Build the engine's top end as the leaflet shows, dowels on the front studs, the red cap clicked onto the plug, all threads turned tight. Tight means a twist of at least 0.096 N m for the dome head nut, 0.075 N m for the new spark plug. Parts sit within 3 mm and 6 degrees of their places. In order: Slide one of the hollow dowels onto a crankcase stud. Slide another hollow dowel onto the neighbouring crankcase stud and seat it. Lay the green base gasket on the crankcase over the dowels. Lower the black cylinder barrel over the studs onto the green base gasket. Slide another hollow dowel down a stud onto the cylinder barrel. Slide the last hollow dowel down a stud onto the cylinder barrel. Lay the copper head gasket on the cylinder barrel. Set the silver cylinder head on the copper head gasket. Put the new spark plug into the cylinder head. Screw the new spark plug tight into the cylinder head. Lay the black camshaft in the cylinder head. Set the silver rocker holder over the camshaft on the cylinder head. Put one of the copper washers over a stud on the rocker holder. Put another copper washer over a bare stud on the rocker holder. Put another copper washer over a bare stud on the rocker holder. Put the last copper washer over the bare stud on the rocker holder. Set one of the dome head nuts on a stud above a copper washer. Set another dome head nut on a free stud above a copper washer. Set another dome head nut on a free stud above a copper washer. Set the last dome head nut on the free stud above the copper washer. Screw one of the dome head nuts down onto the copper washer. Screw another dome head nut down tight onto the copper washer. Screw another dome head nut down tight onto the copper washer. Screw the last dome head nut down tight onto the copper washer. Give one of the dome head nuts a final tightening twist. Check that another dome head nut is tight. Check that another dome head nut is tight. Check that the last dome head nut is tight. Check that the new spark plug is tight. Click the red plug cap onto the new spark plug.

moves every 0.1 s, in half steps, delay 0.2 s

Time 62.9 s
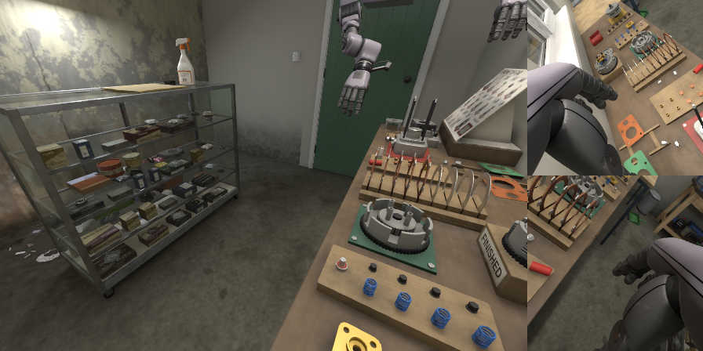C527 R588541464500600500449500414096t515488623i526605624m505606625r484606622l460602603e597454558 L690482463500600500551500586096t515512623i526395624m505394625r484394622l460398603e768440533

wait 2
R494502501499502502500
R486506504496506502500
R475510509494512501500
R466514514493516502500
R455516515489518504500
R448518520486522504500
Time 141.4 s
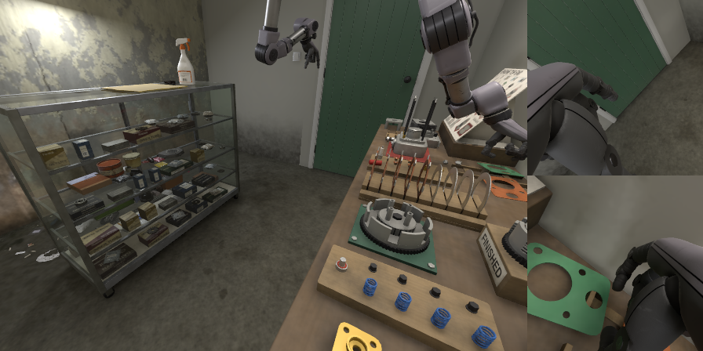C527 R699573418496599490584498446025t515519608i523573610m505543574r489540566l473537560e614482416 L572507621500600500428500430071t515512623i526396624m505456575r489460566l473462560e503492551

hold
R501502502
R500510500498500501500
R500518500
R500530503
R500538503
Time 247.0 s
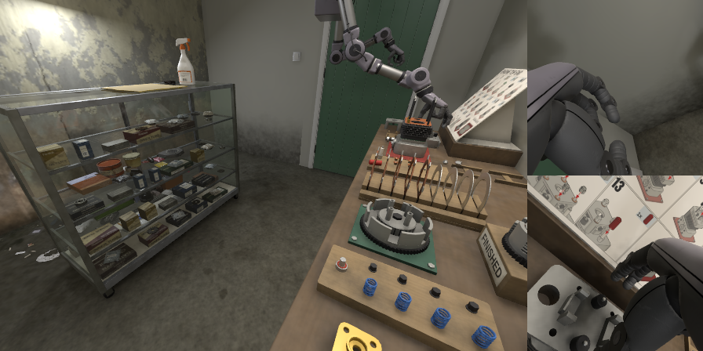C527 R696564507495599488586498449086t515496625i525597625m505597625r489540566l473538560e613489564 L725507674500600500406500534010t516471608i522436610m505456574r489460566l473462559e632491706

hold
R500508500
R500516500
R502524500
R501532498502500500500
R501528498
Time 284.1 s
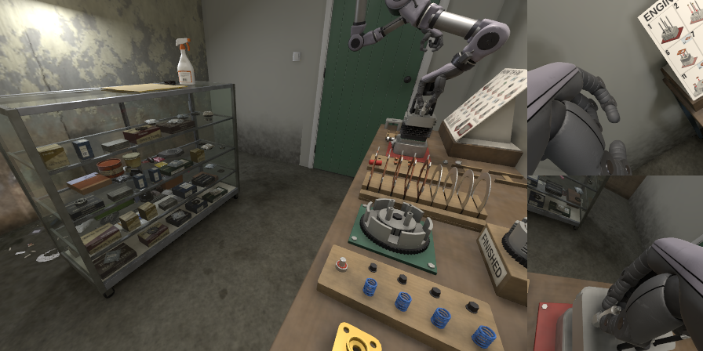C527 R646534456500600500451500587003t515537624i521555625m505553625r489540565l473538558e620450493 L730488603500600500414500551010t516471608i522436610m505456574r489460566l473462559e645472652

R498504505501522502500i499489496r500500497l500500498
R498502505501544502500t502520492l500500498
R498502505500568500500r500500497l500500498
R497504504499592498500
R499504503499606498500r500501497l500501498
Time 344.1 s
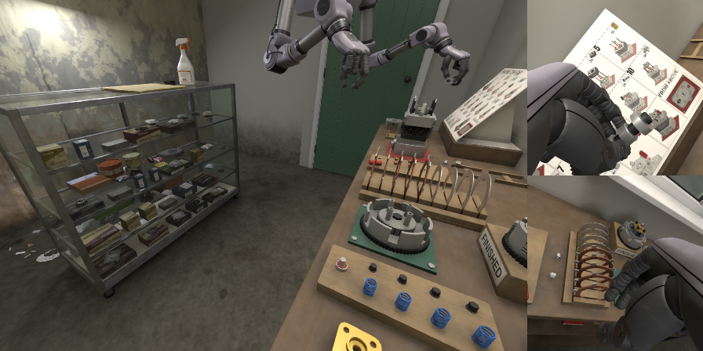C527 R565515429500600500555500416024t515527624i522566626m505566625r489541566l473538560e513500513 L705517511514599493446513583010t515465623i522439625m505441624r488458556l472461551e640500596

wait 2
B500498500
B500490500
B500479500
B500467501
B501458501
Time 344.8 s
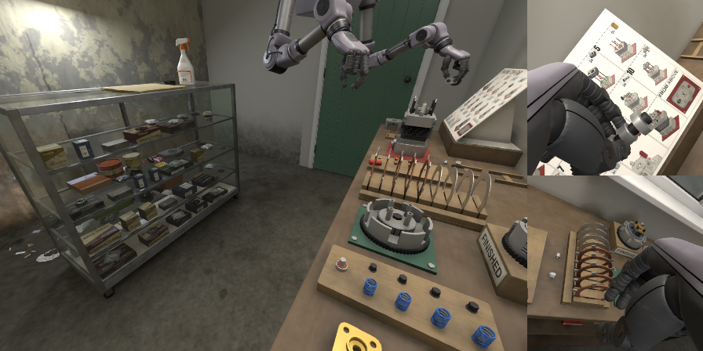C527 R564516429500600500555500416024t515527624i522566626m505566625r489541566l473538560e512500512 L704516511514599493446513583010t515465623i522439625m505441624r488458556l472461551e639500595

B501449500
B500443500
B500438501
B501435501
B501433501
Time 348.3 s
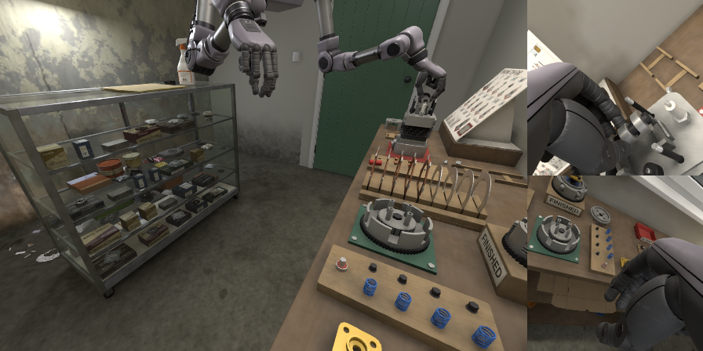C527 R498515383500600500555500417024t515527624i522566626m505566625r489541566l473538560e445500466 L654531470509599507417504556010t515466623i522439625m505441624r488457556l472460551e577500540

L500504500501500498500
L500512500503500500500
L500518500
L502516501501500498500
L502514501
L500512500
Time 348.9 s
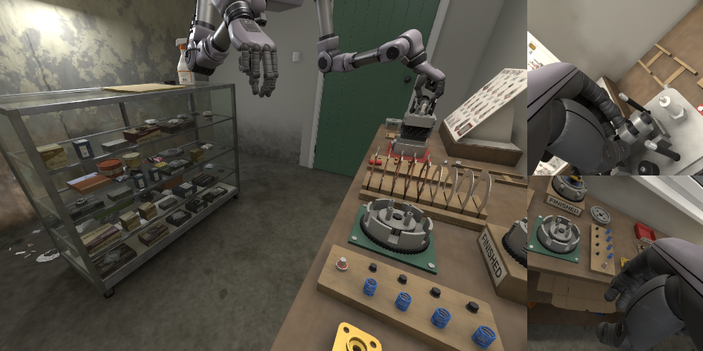C527 R498515383500600500555500417024t515527624i522566626m505566625r489541566l473538560e445500466 L654534470510599508418503556010t515466623i522439625m505441624r488457556l472460551e576500540

L500508500
L500508500
L501506498
L501504498
hold
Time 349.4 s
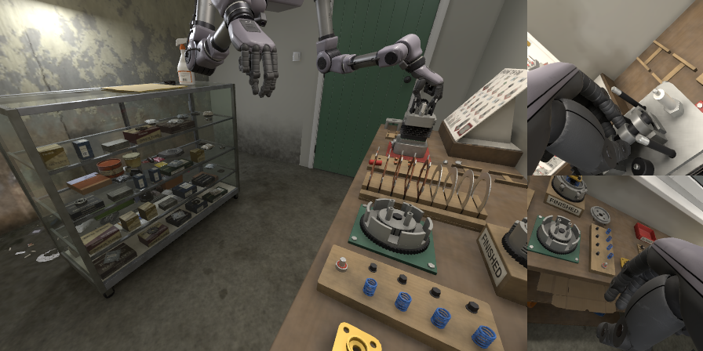C527 R498515383500600500555500417024t515527624i522566626m505566625r489541566l473538560e445500466 L654537470510599508418504556010t515466623i522439625m505441624r488457556l472460551e575500540

hold
hold
L500500500t502485495i499509497m500507497
Lt501500500i500501500m500501500
Lt500501500i500499500m500499500
hold
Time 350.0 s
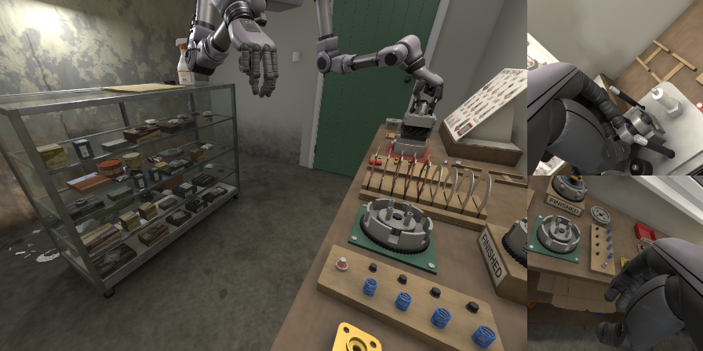C527 R498515383500600500555500417024t515527624i522566626m505566625r489541566l473538560e445500466 L654537470510599508418504556012t515467624i522439625m505440625r488457556l472460551e575500540

Lt500500499i500499500m500499500
Li500499500m500499500
Lt500504500i500495500m500495500
Lt500506501i501494500m500493500r500502504l500502504
Lt500507501r500503506l501503505
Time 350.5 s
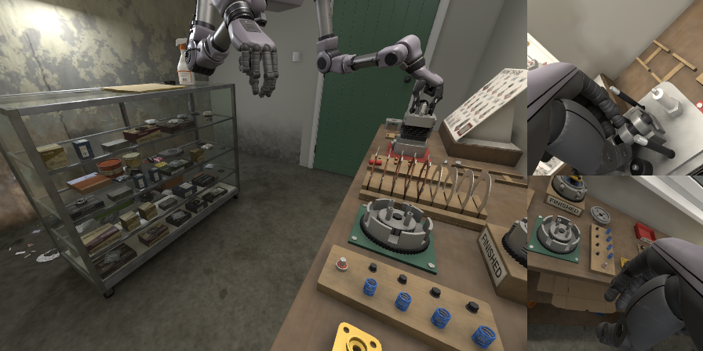C527 R498515383500600500555500417024t515527624i522566626m505566625r489541566l473538560e445500466 L654537470510599508418504556018t515470623i522436625m505438625r488457556l472460551e575500540

Lt500503500i500499500r500503507l501502506
L500496500t500501500r500501506l500501504
L499490502l500500503
L500480500l500500502
L500472500r500500501
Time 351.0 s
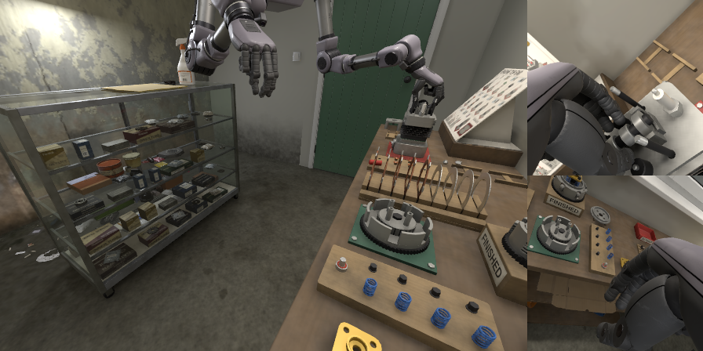C527 R498515383500600500555500417024t515527624i522566626m505566625r489541566l473538560e445500466 L654536470510599508418504556027t515475624i522433625m505432625r489460565l473463558e575500540

L501462498i500499500
L500452500
L502454501
L502466501
L500480500
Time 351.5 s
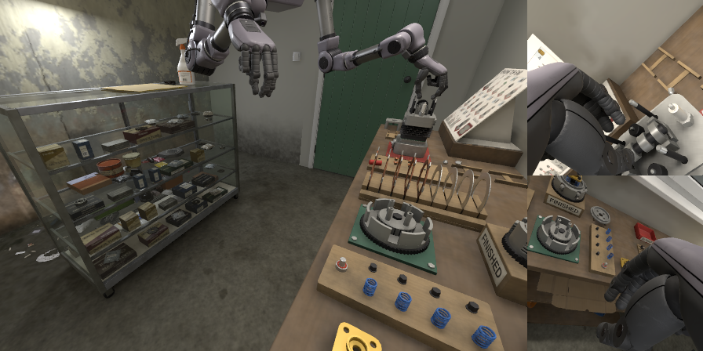C527 R498515383500600500555500417024t515527624i522566626m505566625r489541566l473538560e445500466 L654527470510599508418504556028t515475624i522432625m505432625r489460566l473462559e577500540

hold
hold
hold
L501500506500496503500t500504500i500496500m500496500
L503498513500492503500t500508500i501492500m500492500
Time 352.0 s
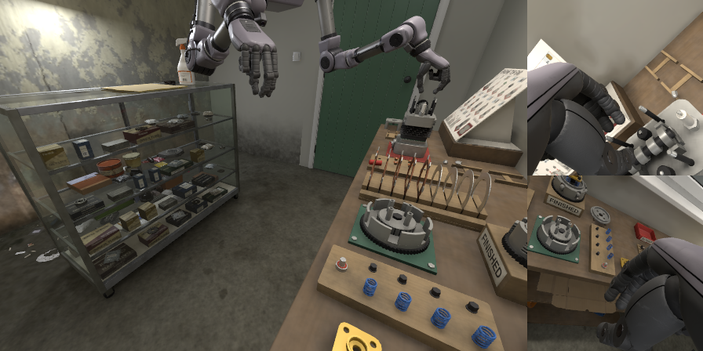C527 R498515383500600500555500417024t515527624i522566626m505566625r489541566l473538560e445500466 L654523470510599508418504556028t515475624i522432625m505432625r489460566l473462559e579499539

L508494525501486506500t500511500i501489500m500489500
L511494537500480510500t500511500i501489500m500489500
L514492553498472512500t500511500i501489500m500489500
L517494568499462514500t500511500i501489500m500489500
L523506586499454517500t500512500i501489500m500489500
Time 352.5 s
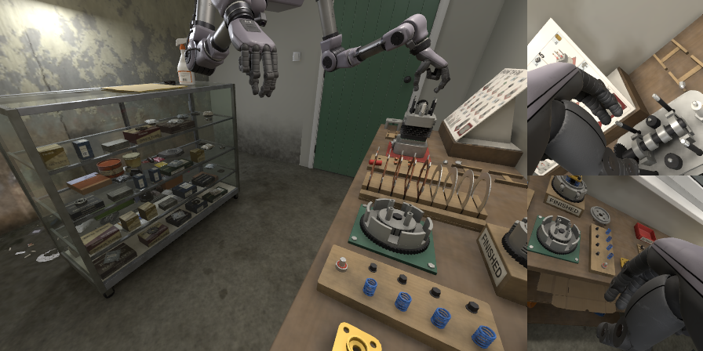C527 R498515383500600500555500417024t515527624i522566626m505566625r489541566l473538560e445500466 L656522476503600509411499546053t515487624i524419625m505419625r489460566l473462559e582498543

L527520597500448516500t500512500i501489500m500489500
L524538603501448511500t500512500i501490500m500489500
L523552607501448508500t500510500i501491500m500490500
L525552606501450506500
L526546607502450504500
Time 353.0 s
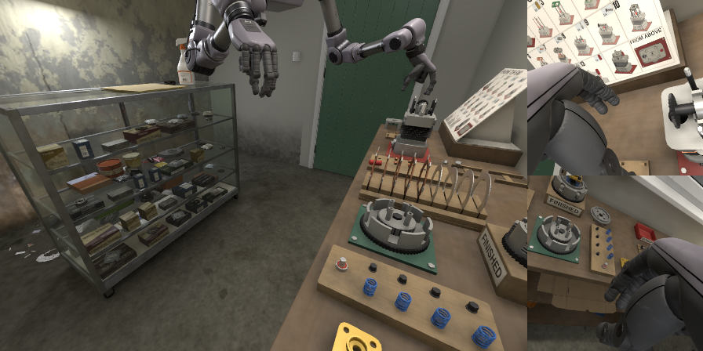C527 R498515383500600500555500417024t515527624i522566626m505566625r489541566l473538560e445500466 L662530504486599505401486497092t515507624i525400625m505400625r489460566l473462559e595488567

L526540610503450500500
L525536611504450495500
L524540613505450494500
L523544607504454493500
L523552604503456490500
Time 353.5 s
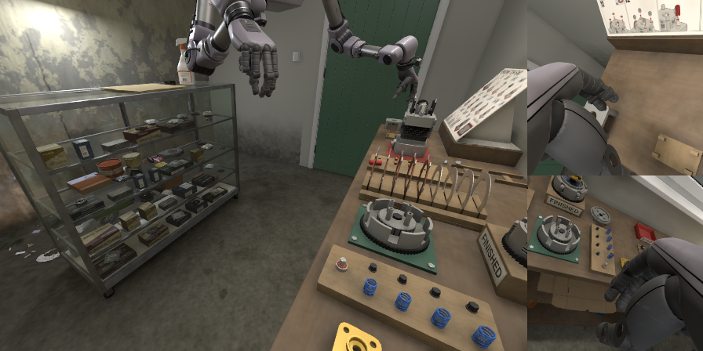C527 R498515383500600500555500417024t515527624i522566626m505566625r489541566l473538560e445500466 L668540531485599500411487456096t515509624i526397625m505397625r489460566l473462559e600477582

L521556600503460490500
L521562597505462488500
L520562589505464488500
L516554575505470488500
L513544560505476491500
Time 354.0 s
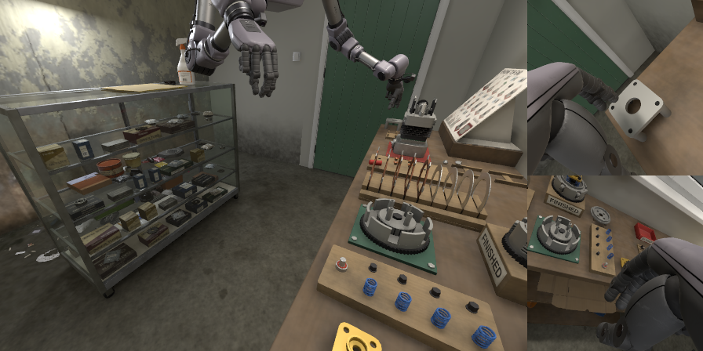C527 R498515383500600500555500417024t515527624i522566626m505566625r489541566l473538560e445500466 L675557561495600499437497423096t515509624i526397625m505397625r489460566l473462559e598475585

L510530539504484493500
L505518522501490496500
L501508511
hold
hold
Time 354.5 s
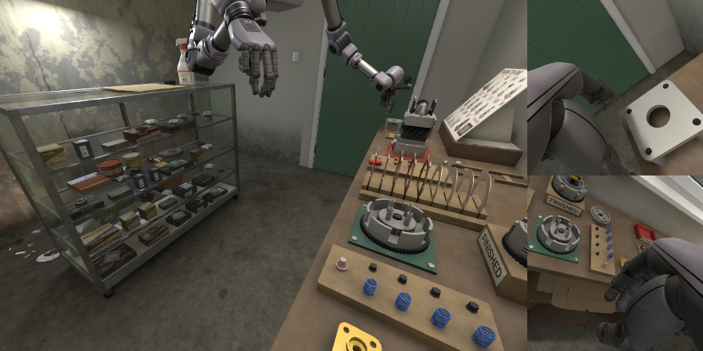C527 R498515383500600500555500417024t515527624i522566626m505566625r489541566l473538560e445500466 L678564572500600501448501414096t515509624i526397625m505397625r489460566l473462559e597479581

L510506498
L521512497
L533518494
L541524495
L543524494501498498500
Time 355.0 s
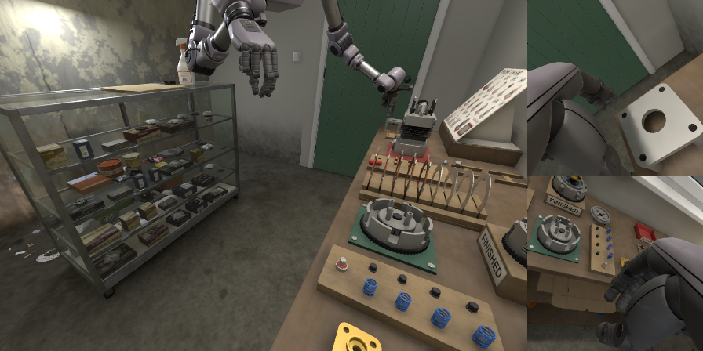C527 R498515383500600500555500417024t515527624i522566626m505566625r489541566l473538560e445500466 L682567571500600501448501414096t515509624i526397625m505397625r489460566l473462559e599482575

L538524495
L524522496
L510520498
L502516501
L500514500
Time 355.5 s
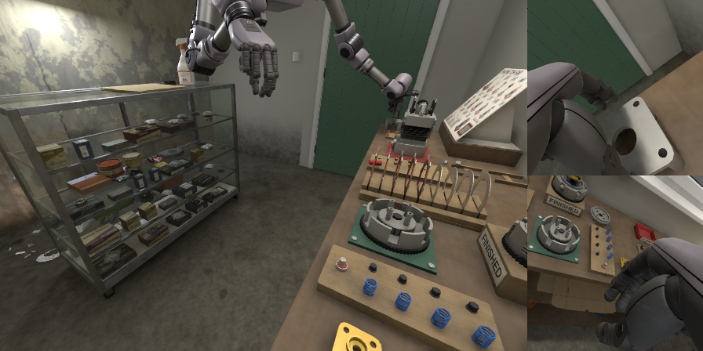C527 R498515383500600500555500417024t515527624i522566626m505566625r489541566l473538560e445500466 L690573570501600501449501414096t515509624i526397625m505397625r489460566l473462559e605484557

hold
hold
hold
L500500500
hold
Lt500495500i500504500m500504500
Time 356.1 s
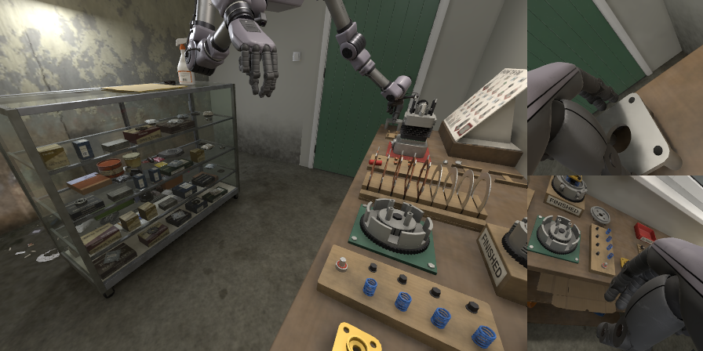C527 R498515383500600500555500417024t515527624i522566626m505566625r489541566l473538560e445500466 L690575570501600501449502414096t515509624i526397625m505397625r489460566l473462559e606485555

Lt500494500i499505500m500505500
Lt500494500i500505500m500505500
Lt500494500i500505500m500505500
Lt500493500i500505500m500505500
Lt500499500i500505500m500505500
Lt500497500i500501500m500501500
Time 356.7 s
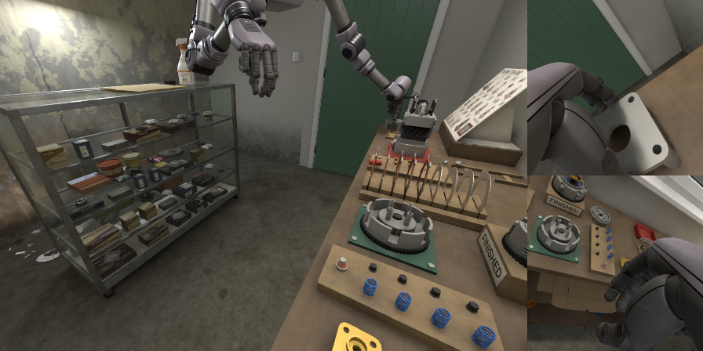C527 R498515383500600500555500417024t515527624i522566626m505566625r489541566l473538560e445500466 L690575570501600501449502414081t515501624i525406625m505405625r489460566l473462559e606485554

Lt501483501i500506501m500506500r500500499l500500499
Lt502468499i499513501m500512499r500500497l500500497
Lt502459496i499520501m500519499
L500498500m500519498r500500497
L502494501t502461495i498521500m500520498r500500497l500500498
L502490501t503461495l500500498
L502484501t504461495r500500497l500500498
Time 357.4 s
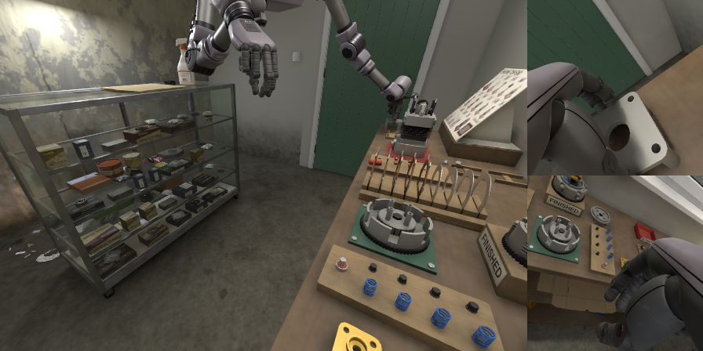C527 R498515383500600500555500417024t515527624i522566626m505566625r489541566l473538560e445500466 L689575570501600501449502414078t514498624i525406626m505405625r489460562l473462556e606485555

L500480500r500499497l500499498
L500476500
L503474500r500499498l500499498
L502476501
L500484500
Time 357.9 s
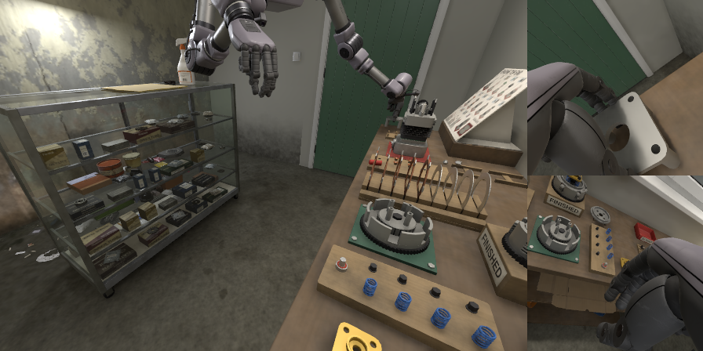C527 R498515383500600500555500417024t515527624i522566626m505566625r489541566l473538560e445500466 L689570570501600502449502414078t514498624i525406625m505405625r488459558l473462553e604484562

L500492500t505461495r500499499l500499499
hold
hold
hold
hold
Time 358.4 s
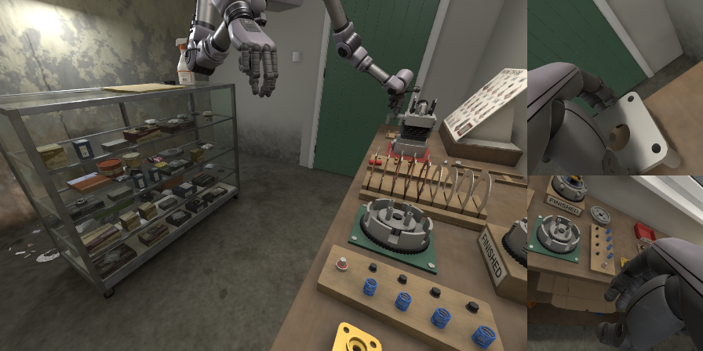C527 R498515383500600500555500417024t515527624i522566626m505566625r489541566l473538560e445500466 L689567570501600501449502414078t515498624i525406625m505406625r488458556l472461552e604483565

hold
hold
L503498500
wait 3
L499492494500504500500
L500482484500508500500
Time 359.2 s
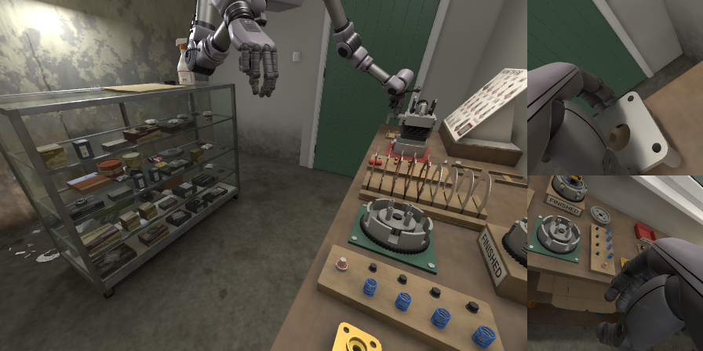C527 R498515383500600500555500417024t515527624i522566626m505566625r489541566l473538560e445500466 L690567570501600501449502414078t515498624i525406625m505406625r488458556l472460552e604483565

L500466472500512500500
L499452458500518500500
L497434443500526500500t502461495r500499499l500499499
L495420431499530502500
L495414424500532503500
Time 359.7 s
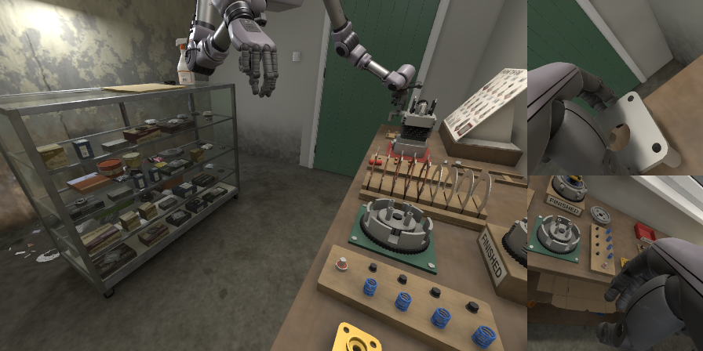C527 R498515383500600500555500417024t515527624i522566626m505566625r489541566l473538560e445500466 L690561564501600501441502419078t515498624i525406625m505406625r488458556l472460552e603481571

L498412421499534502500
L496410419500534500500
L496408419500536500500
L496410419499534502500
L495412421500534503500
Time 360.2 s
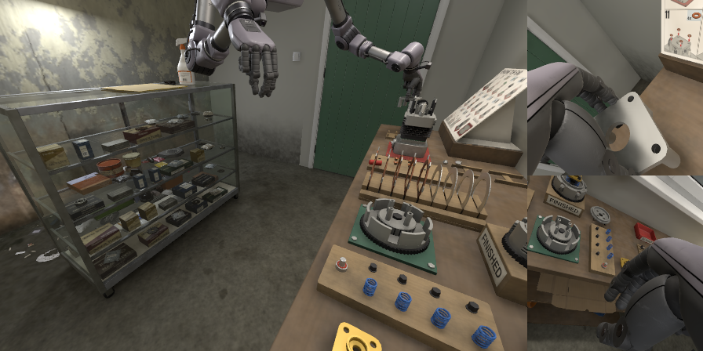C527 R498515383500600500555500417024t515527624i522566626m505566625r489541566l473538560e445500466 L688538544502600502420502440078t514498624i525406625m505406625r488457555l472459551e606472581

L492414416499538502500
L484422409500540500500
L471442403500542500500
L456466399499546502500
L445488400499546502500
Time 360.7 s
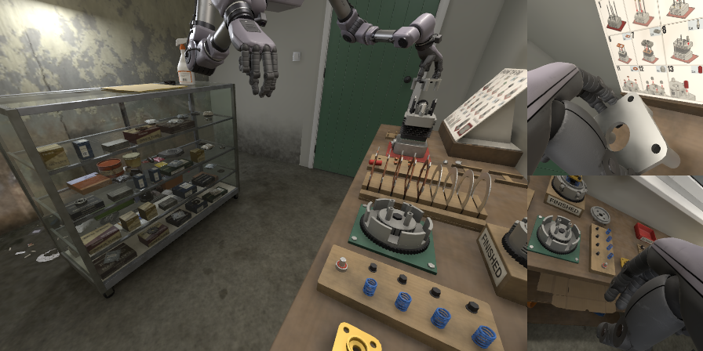C527 R498515383500600500555500417024t515527624i522566626m505566625r489541566l473538560e445500466 L686515521502600501404502471078t514498624i525406625m505406625r488457555l472459551e612465581

L438502402500546500500
L435510403500546500500
L433512401500548500500
L437512407500544500500
L442512416500540500500
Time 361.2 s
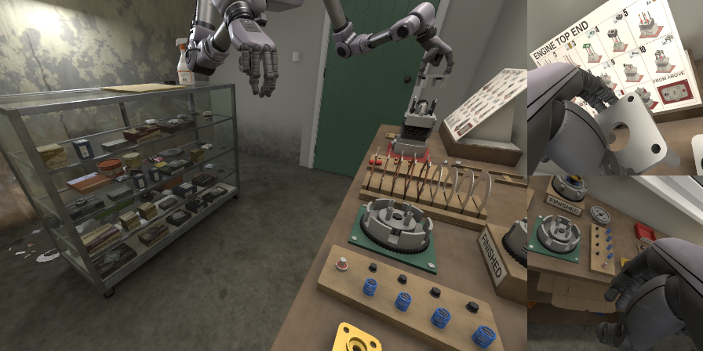C527 R498515383500600500555500417024t515527624i522566626m505566625r489541566l473538560e445500466 L668512491502600501402501519078t514498624i525406625m505406625r488457555l472459551e598488560

L452508429499534502500
L463506447499526502500t504461495
L475504464500518500500
L485502477500512500500
L493500489
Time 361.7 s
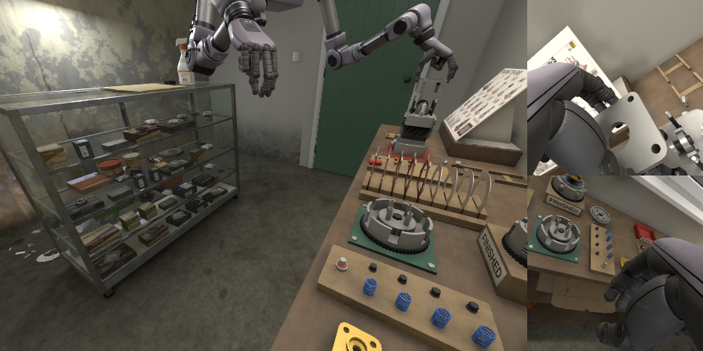C527 R498515383500600500555500417024t515527624i522566626m505566625r489541566l473538560e445500466 L655515472501600500413501549078t514498624i525406625m505406625r488457555l472459551e586497544

hold
hold
hold
L499506502497498500500
L499512502
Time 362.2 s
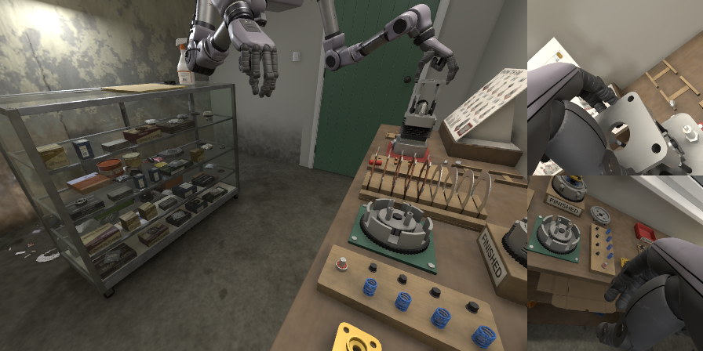C527 R498515383500600500555500417024t515527624i522566626m505566625r489541566l473538560e445500466 L654515470501600500414501552078t515498624i525406625m505406625r488457555l472459551e586497542

L499516502
L500514500
L500512500
L500512500
L500510500
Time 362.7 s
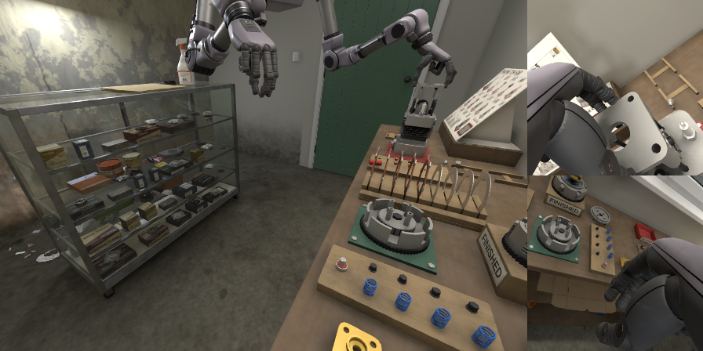C527 R498515383500600500555500417024t515527624i522566626m505566625r489541566l473538560e445500466 L653519470501600499414501551078t515498624i525406625m505406625r488457555l472459551e584497544

L502512501
L502518501
L500524500
L500532500
L500536500
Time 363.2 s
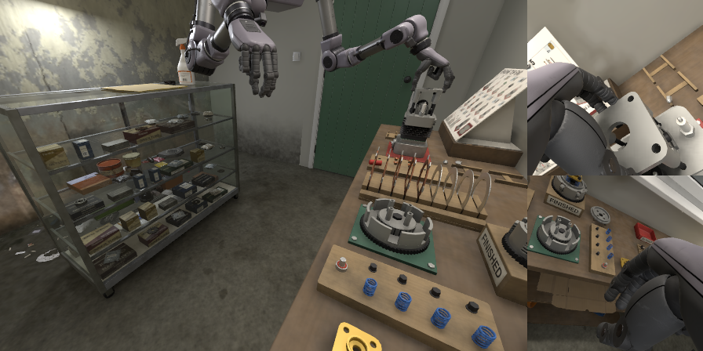C527 R498515383500600500555500417024t515527624i522566626m505566625r489541566l473538560e445500466 L654524470501600499414501551078t515498624i525406625m505406625r488457555l472459551e582498544

L500532500
L498522499
L500516500
L500512500
L500510500
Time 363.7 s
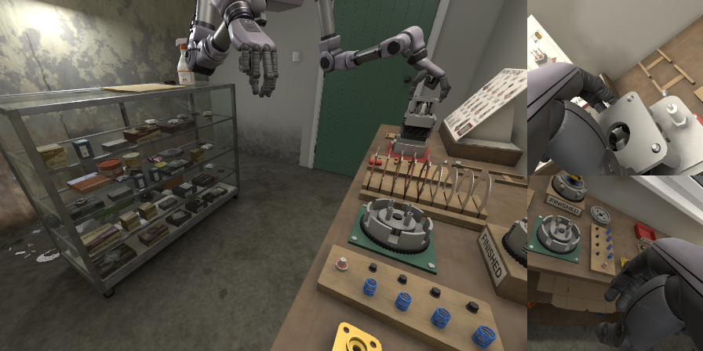C527 R498515383500600500555500417024t515527624i522566626m505566625r489541566l473538560e445500466 L653531470501600499414501551078t515498624i525406625m505406625r488457555l472459551e580499544

L500508500
hold
L500502500
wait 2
L500504500t502480500i499511501m500510500
Lt500499500i500500501m500500501
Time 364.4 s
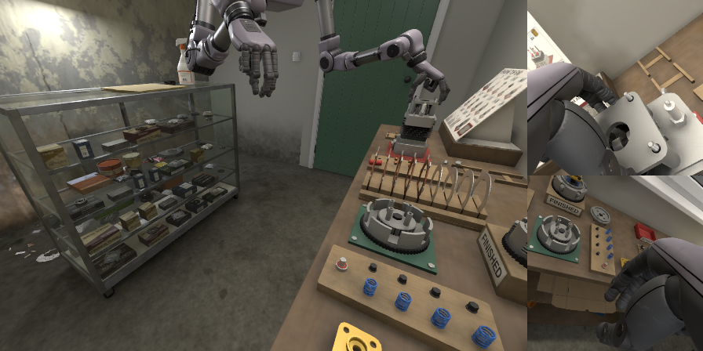C527 R498515383500600500555500417024t515527624i522566626m505566625r489541566l473538560e445500466 L654533470501600499414502551079t515499624i525406625m505406625r488457555l472459551e579499544

Lt500501500i500499500m500499500
Li500499500
Lm500499500
Lt500500501i500499500m500499500
Lt500504500i500495500m500495500r500500501
Lt501509500i501493500m500493500r500502505l500501504
Lt501506500i500495500m500495500r500501505
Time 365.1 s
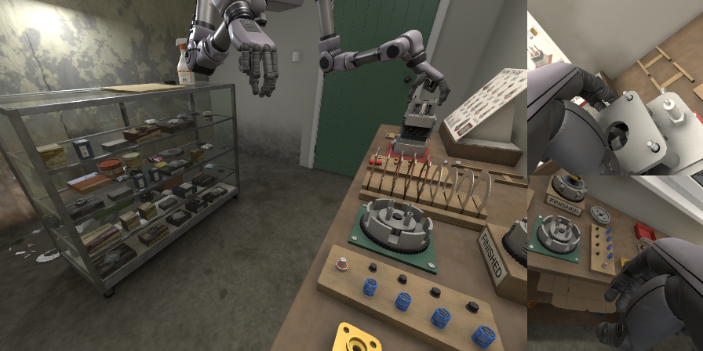C527 R498515383500600500555500417024t515527624i522566626m505566625r489541566l473538560e445500466 L654533470501600499414502551085t514502625i525402626m505402625r488457555l472459551e579499544

Li500499500m500499500r500501505l500501504
L500494500i500502500r500501505l500501504
L500486500t500499500m500501500r500501505l500501504
L500474500r500501504l500501504
L502460501l500501502
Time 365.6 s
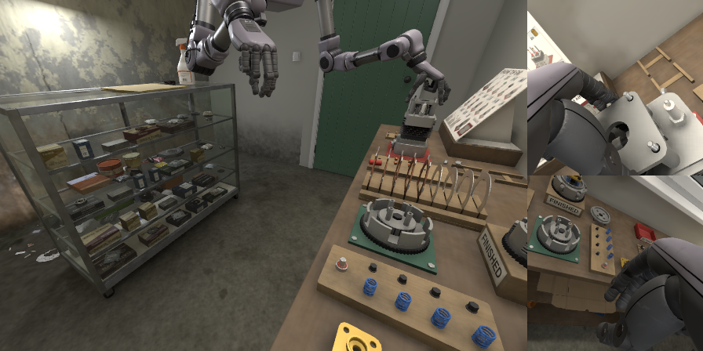C527 R498515383500600500555500417024t515527624i522566626m505566625r489541566l473538560e445500466 L653532470501600499414502551093t515508624i525402627m505398625r489459564l473461557e579499544

L502456501
L500466500
L498480499
hold
hold
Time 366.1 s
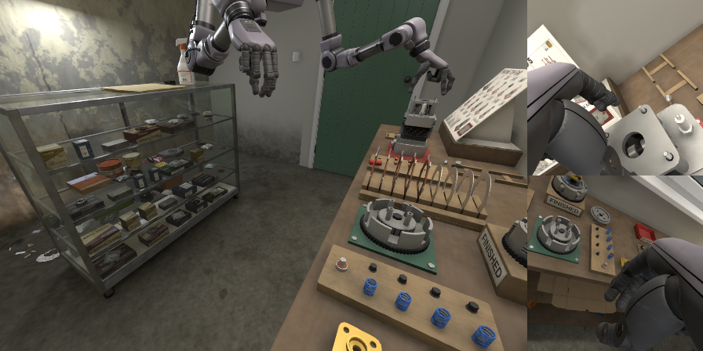C527 R498515383500600500555500417024t515527624i522566626m505566625r489541566l473538560e445500466 L653523470501600499414502551092t515508624i525403627m505398625r489460566l473462559e582498544

hold
Lm500502500
Lt500501500i501495499m500517498
Lt500503499i501494498m500542484
Lt500504499i501493498m500552461
Lm500537455
Lm500516466
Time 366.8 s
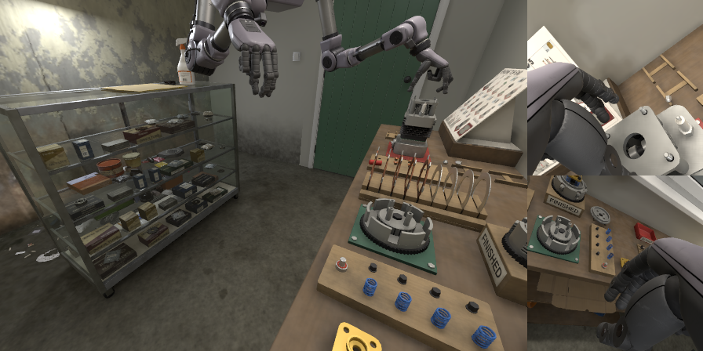C527 R498515383500600500555500417024t515527624i522566626m505566625r489541566l473538560e445500466 L653523470501600499414502551080t515509624i526398626m505430617r489460566l473462559e582498544

Lt500501500
hold
hold
L494500492t500497501i500503501
L484500482500504500500t500493501i499507501
